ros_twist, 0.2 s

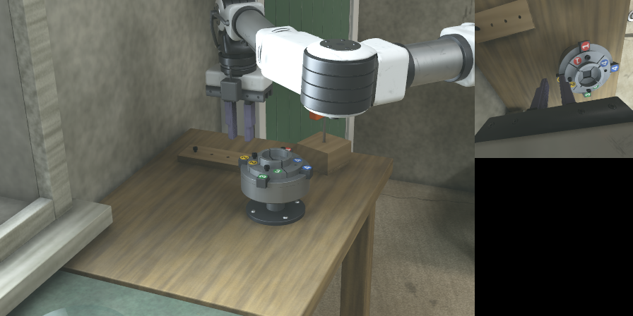R 671 -154 141, -1 0 -100, -90 43 1, 22. Base. Camera 695 1112 687, -1 -90 -43, -100 3 -3

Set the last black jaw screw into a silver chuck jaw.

twist: {linear: {x: 0.104, y: -0.214, z: -0.063}, angular: {x: 0.00, y: 0.00, z: 0.00}}
gripper: {position: 0.022}
cmd_vel: {linear: {x: 0.000, y: 0.000}, angular: {z: 0.00}}
